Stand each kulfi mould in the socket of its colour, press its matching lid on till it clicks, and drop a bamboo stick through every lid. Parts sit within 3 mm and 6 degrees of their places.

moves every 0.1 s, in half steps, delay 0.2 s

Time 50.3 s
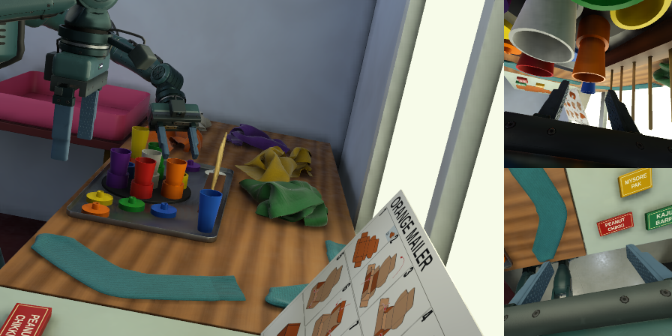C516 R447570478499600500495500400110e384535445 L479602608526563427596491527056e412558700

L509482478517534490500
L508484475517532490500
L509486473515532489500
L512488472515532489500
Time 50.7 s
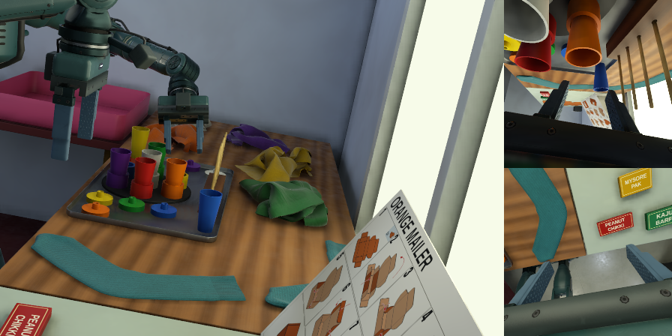C516 R448570478499600500495500400110e384535445 L481598603513570430598481500056e421558694

L512490472515532489500
L512492472515532489500
L512492472517532490500
L513494471517532490500
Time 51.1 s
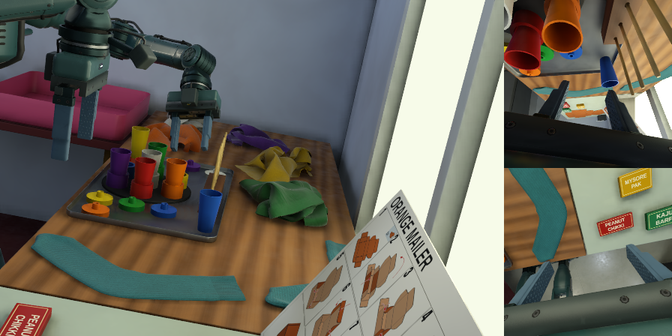C516 R448570478499600500495500400110e384535445 L483596598503578437593475473056e430557686

L514494471515532489500
L514496473515532489500
L514498471515532489500
L514500471517532490500
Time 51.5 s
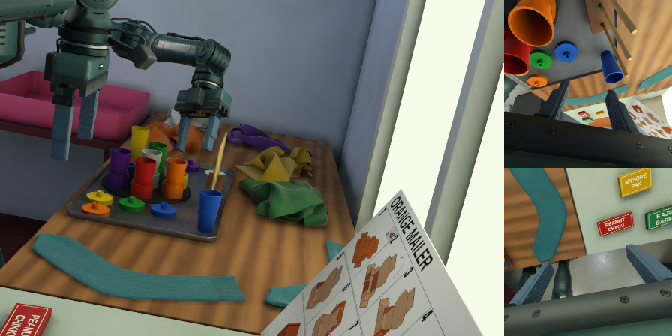C516 R448570478499600500495500400110e384535445 L487594591495585448581472448056e439554675

L514500471517532490500
L515502474515532489500e527478446
L515504474515534489500e523478447
L515504474515532489500
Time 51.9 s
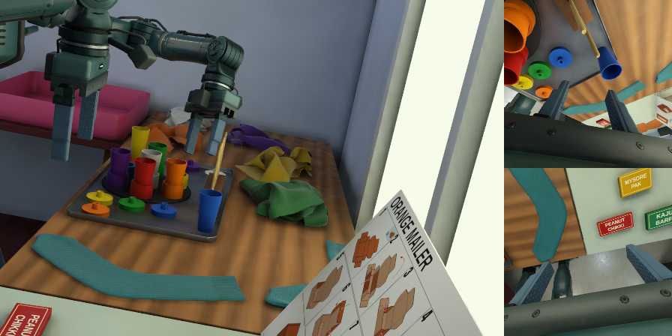C516 R447570478499600500495500400110e384535445 L490594585491592461563475426056e446550662

L515506474515532489500
L515508476516532487500
L515512476516532487500
L514514478515532489500
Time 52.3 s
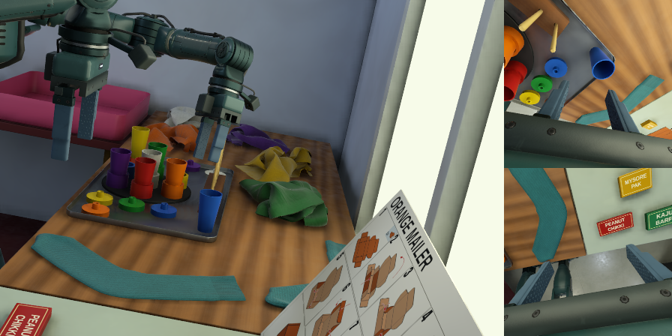C516 R448570478499600500495500400110e384535445 L493596580491596475540481410056e450547650

L515514480515532489500
L513518484515532489500
L511522485518532488500
L509524489515528491500
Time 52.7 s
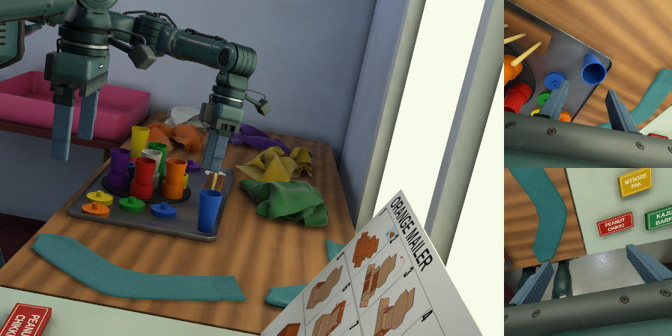C516 R448570478499600500495500400110e384535445 L497599575494599489515490402056e452545638

L507524494509520493500
L503520497506512496500
L501508498
hold
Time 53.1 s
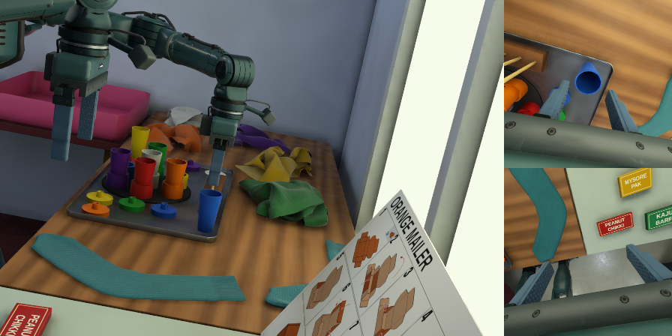C516 R448570478499600500495500400110e384535445 L498604573499600500496500400056e452546632

hold
L500502500
L500512500
L499524502
L499530502
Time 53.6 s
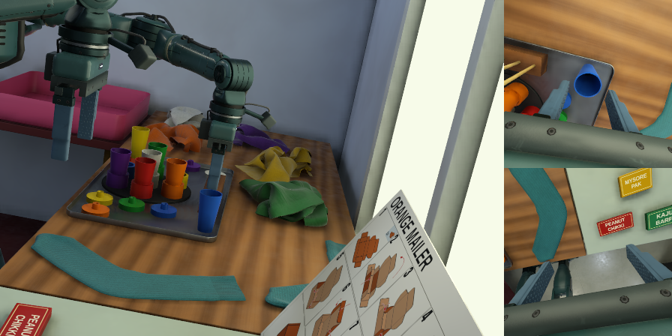C516 R447570478499600500495500400110e384535445 L498605573500600500495500400056e452547632

L500530500e499506497
L500524500e498504499
L500514500
L500508500
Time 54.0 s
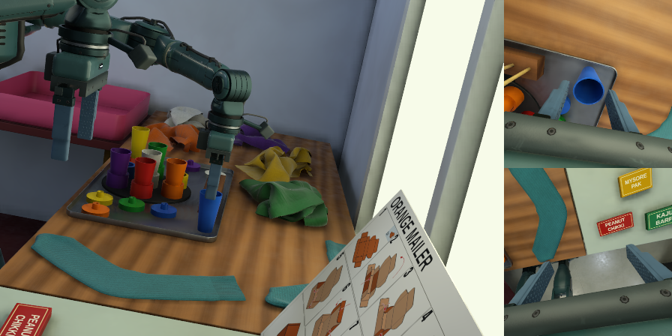C516 R447570478499600500495500400110e384535445 L498611573499600500495500400056e452549632

hold
hold
hold
L500498500501500498487
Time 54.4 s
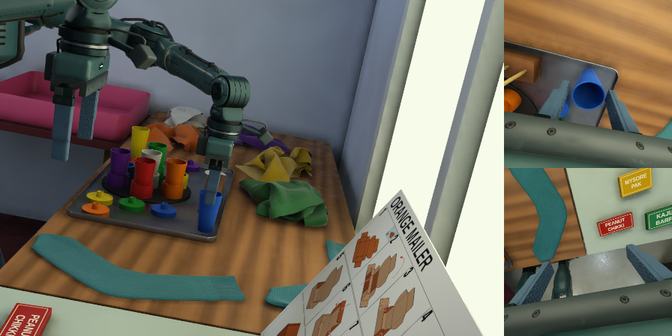C516 R447570478499600500495500400110e384535445 L498612573499600500495500400056e451549631

hold
L500500500
hold
L500492500
L500474500
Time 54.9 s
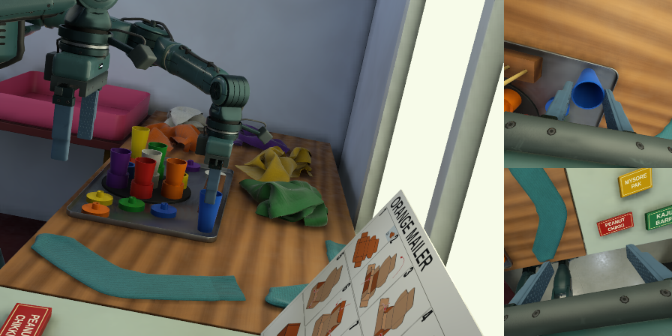C516 R447570478499600500495500400110e384535445 L498612573500600500495500400045e451549632

L495452507
L484432517
L470430535
L455442555499500502500
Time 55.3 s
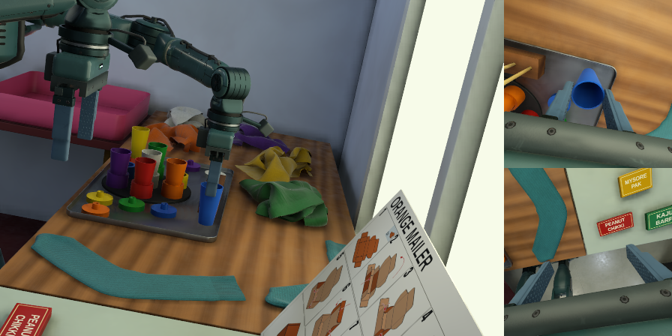C516 R448570478499600500495500400110e384535445 L498605574500600500495500400044e452545636

L444456570e490476596
L440464574
L435470575
L435474575
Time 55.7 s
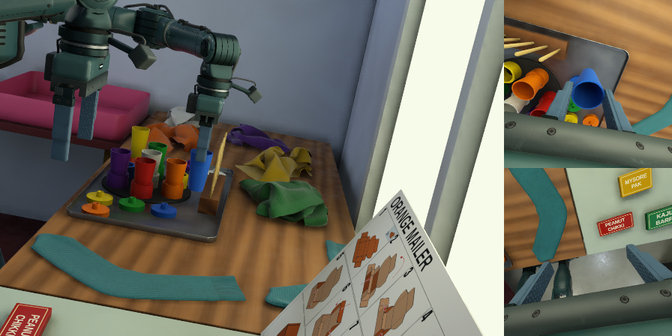C516 R448570478499600500495500400110e384535445 L487593587500600500495500400044e450540656

L437478577
L437480577
L435484577
L435486577500500500500
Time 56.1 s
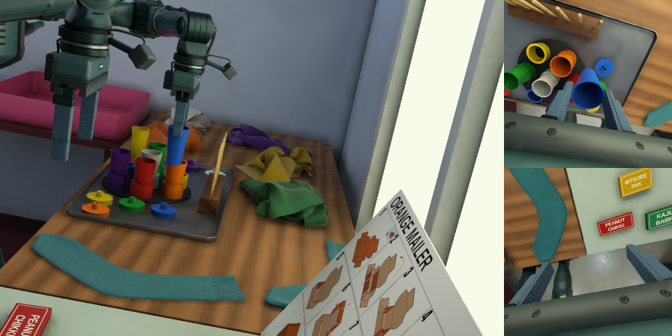C516 R448570478499600500495500400110e384535445 L473587603500600500495500400044e441538675

L434490578
L434496578
L438510574e427496569
L444530570
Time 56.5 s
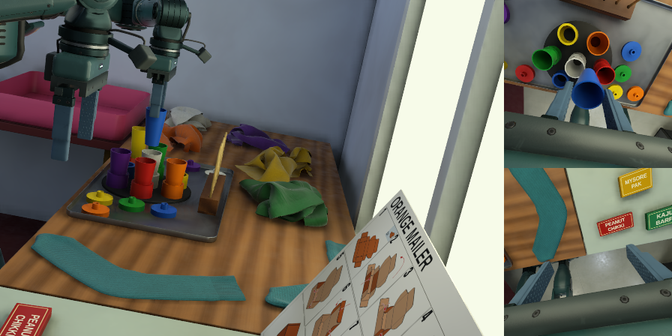C516 R447570478499600500495500400110e384535445 L458584621501600500495500400044e427538692

L459550550
L481568524
L498564506
L500544500
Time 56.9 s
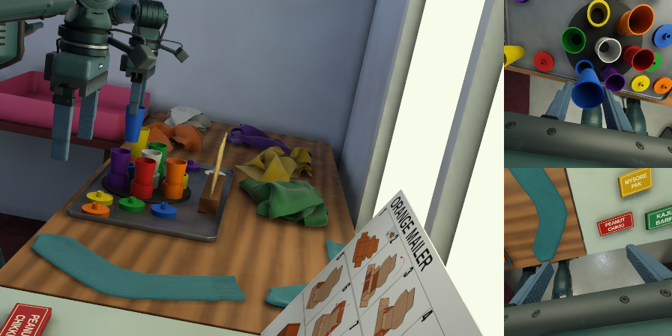C516 R447570478499600500495500400110e384535445 L448592633501600499495500400044e415541702

L500522500
L500510500
hold
hold
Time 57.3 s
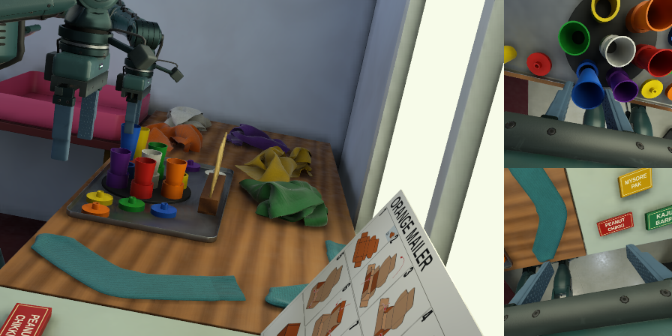C516 R447570478499600500495500400110e385535445 L448601633500600500495500400044e415543702

hold
hold
hold
L503498499
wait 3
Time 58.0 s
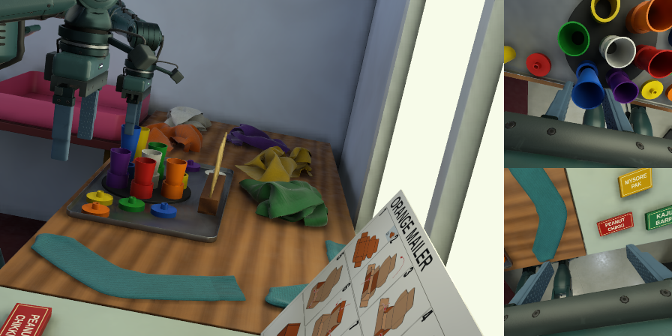C516 R448570478499600500495500400110e385535445 L448601633500600500495500400044e415543701

L497510501
L497522501
L499538502
L500546500
L500536500
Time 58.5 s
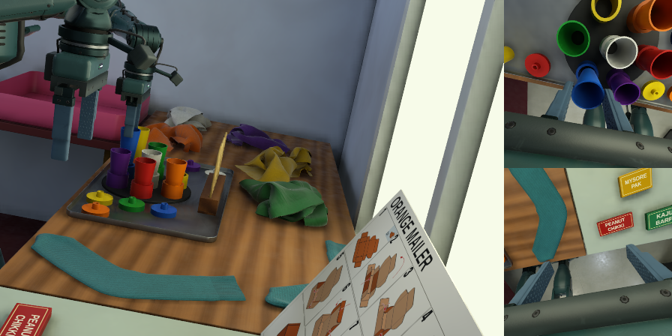C516 R447570478499600500495500400110e385535445 L448604633500600499495499400044e415545701

L500522500
L500510500
L500504500
hold
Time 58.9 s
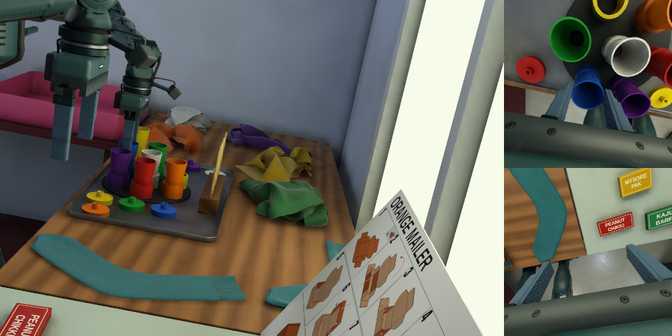C516 R447570478499600500495500400110e385535445 L448611633500600499495499400045e415547701

L500502500502500501500
hold
hold
L499500502500498500511
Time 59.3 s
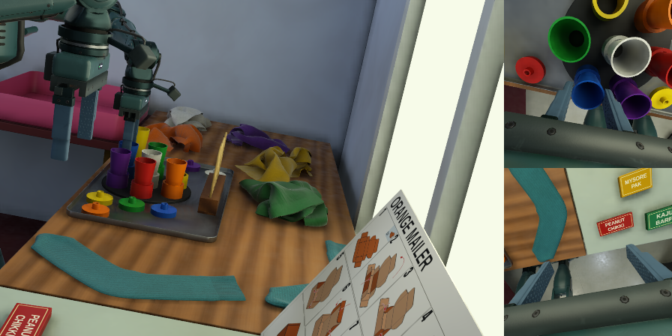C516 R447570478499600500495500400110e384535445 L448611633500600500495500400044e415547701

L499496502
L500482500
L500464500
L501444513
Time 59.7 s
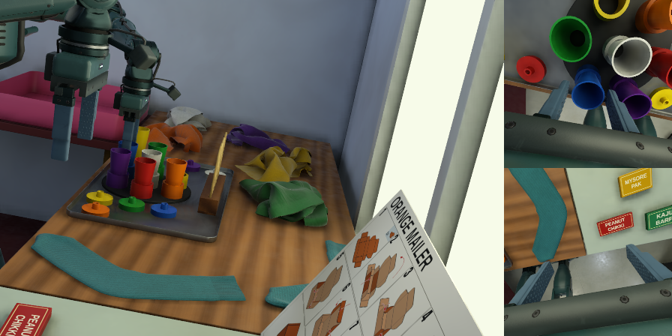C516 R448570478499600500495500400110e385535445 L448609633500600500496500400055e415546701

L501434533
L502454562
L502480586
L502500597
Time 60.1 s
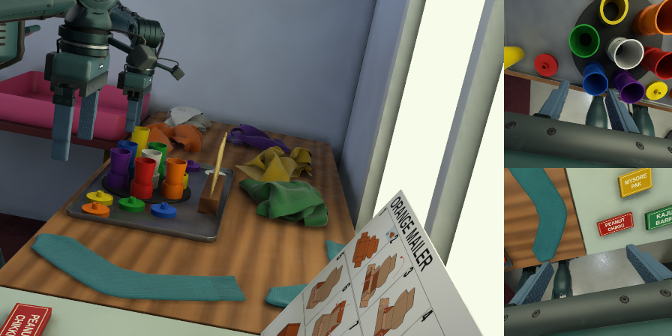C516 R448570478499600500495500400110e385535445 L448598641500600500496500400055e408542705

L501510598
L502516597500502500500
L503520595
L502524586500500500500
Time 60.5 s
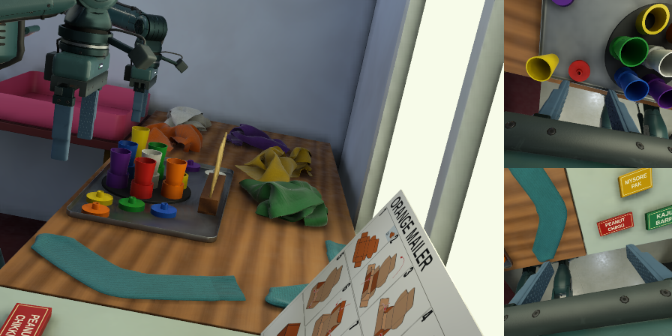C516 R447570478499600500495500400110e384535445 L449599662500600500495500400055e391539711

L502524572
L501520548
L500514526
L500508511
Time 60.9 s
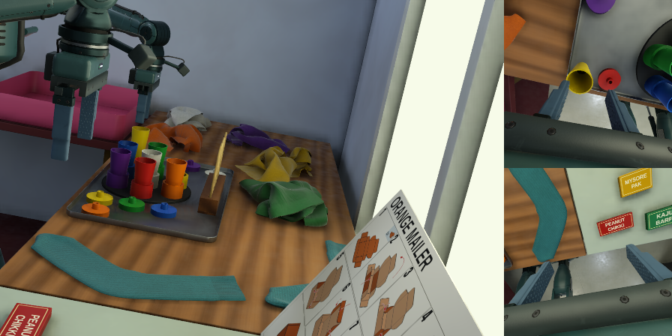C516 R447570478499600500495500400110e384535445 L449604677500600499495499400055e383538712

hold
hold
hold
L501510498
L501522498
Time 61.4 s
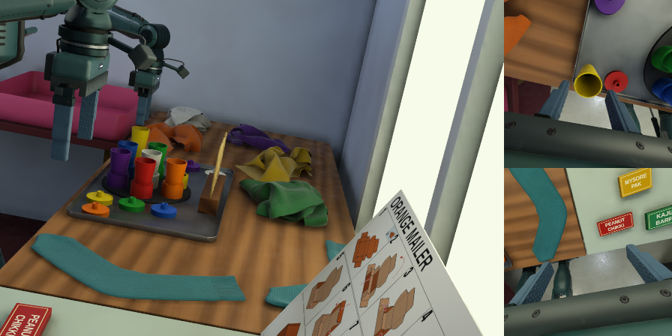C516 R447570478499600500495500400110e384535445 L449605679500600500495500400055e382538712

L500530500
L500532500
L500524500
L502514501
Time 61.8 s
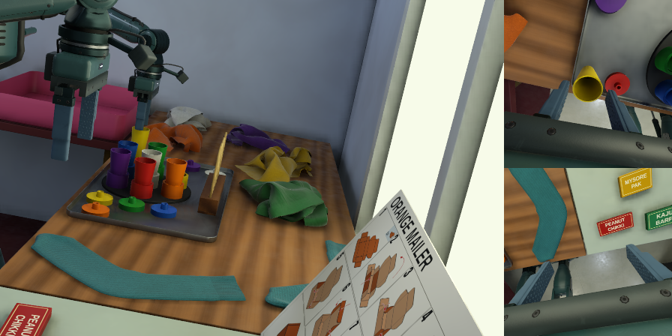C516 R448570478499600500495500400110e385535445 L449610679500600500495500400055e384539712

hold
hold
L498500499
hold
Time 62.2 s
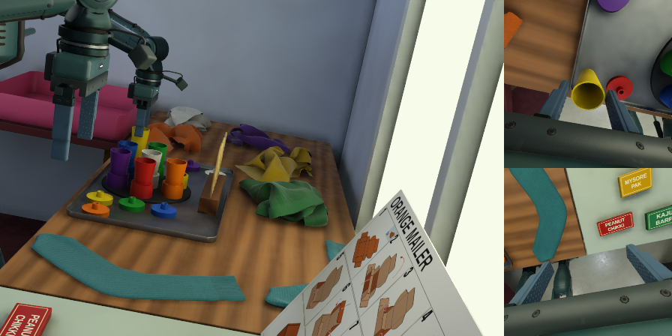C516 R448570478499600500495500400110e385535445 L450613679500600500495500400055e384539712

hold
hold
L500500500500500500487
hold
hold
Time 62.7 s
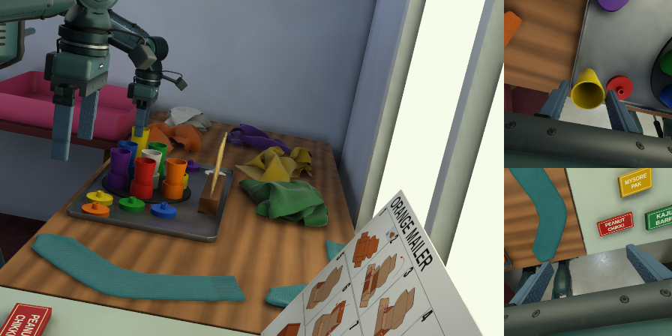C516 R448570478499600500495500400110e385535445 L449613679500600500495500400053e384539712

hold
L500490500
L500474500
L507454490
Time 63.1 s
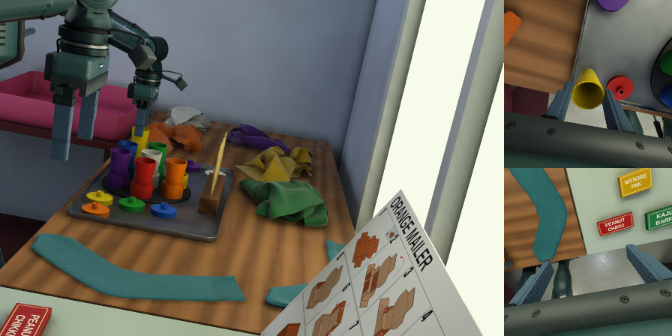C516 R448570478499600500495500400110e385535445 L449612679500600500495500400045e384539712

L519436471
L530432450
L538440436e564502488
L545450426e580498482
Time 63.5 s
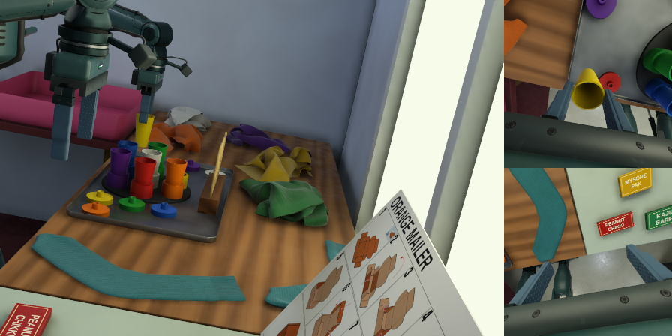C516 R447570478499600500495500400110e385535445 L453600673500600500495500400045e388539712

L549456421e585500475
L550462419e588500466
L551468417e586496461
L551474415
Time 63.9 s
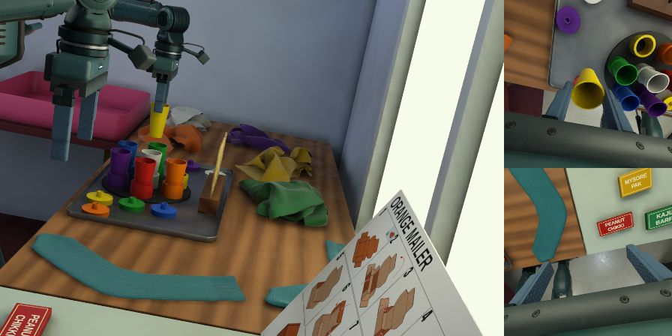C516 R447570478499600500495500400110e384535445 L463589656500600500495501400045e407539706

L553480416
L552496420
L547520426
L531546448
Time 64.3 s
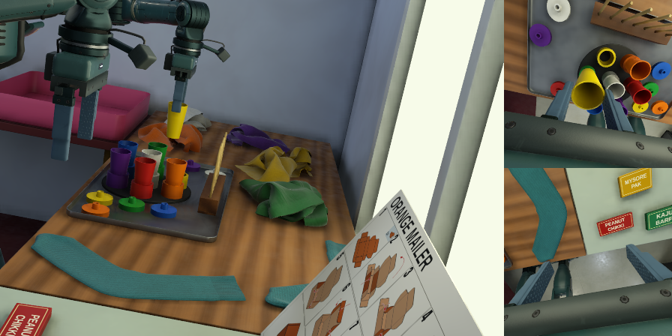C516 R448570478499600500495500400110e385535445 L475585638500600501495501400045e425538694

L515566476
L503564497
L499544502e497508503
L499522502e497504503
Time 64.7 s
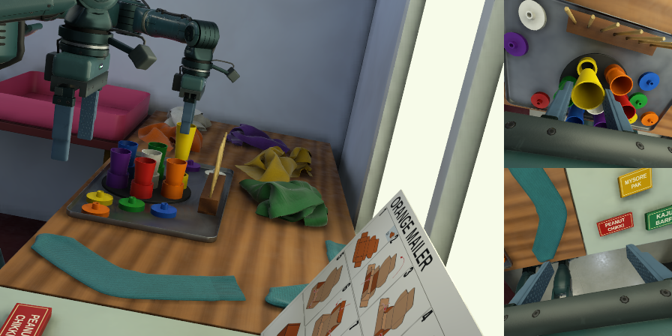C516 R448570478499600500495500400110e385535445 L479597631500600500495500400045e431543689

L500508500e500500500
hold
hold
hold
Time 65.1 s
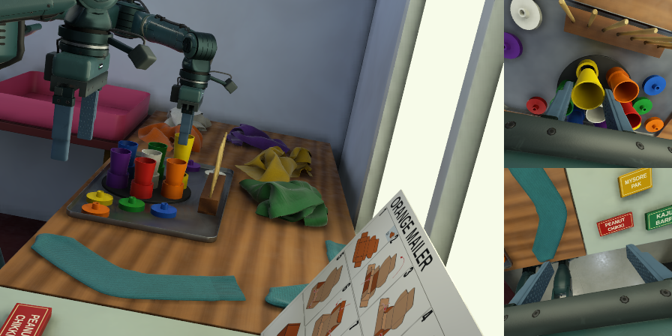C516 R447570478499600500495500400110e384535445 L479601631500600500495500400045e430543689

L502510501
L502524501
L502538501
L499546502
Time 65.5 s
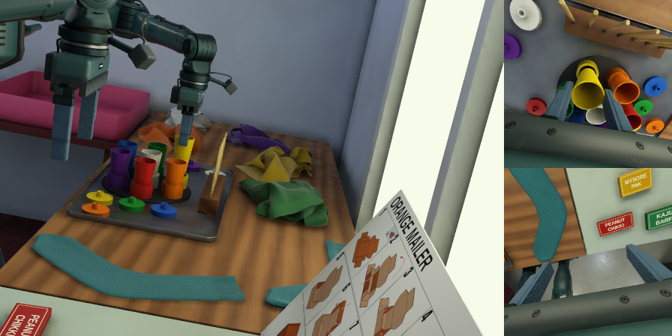C516 R447570478499600500495500400110e385535445 L479603631500600500495500400045e430544689

L499538502
L500524500
hold
L500502500
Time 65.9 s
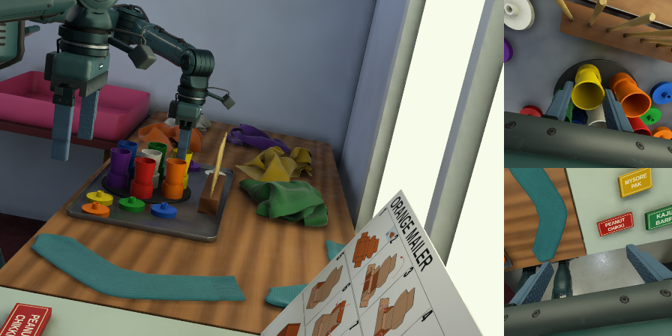C516 R448570478499600500495500400110e385535445 L479610631500600500495500400045e430547689

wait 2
L500498500500500500511
L500494500
L500480500
L500462500
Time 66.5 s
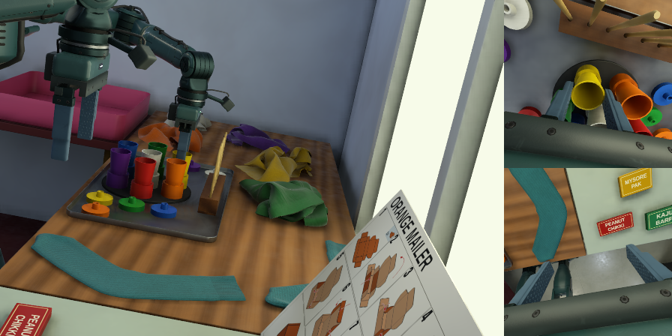C516 R448570478499600500495500400110e385535445 L479611631500600500495500400045e430547688

L500438500
L499418497
L501406494
L500406485e513460490
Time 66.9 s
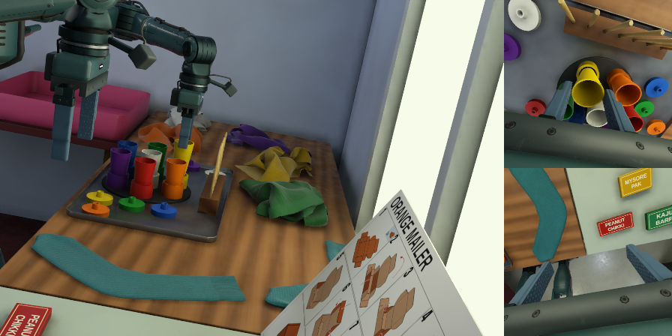C516 R448570478499600500495500400110e385535445 L479598631500600500495500400056e430543689

Re502498501 L497432455
L492462423
L484486406
R500502500 L474504404
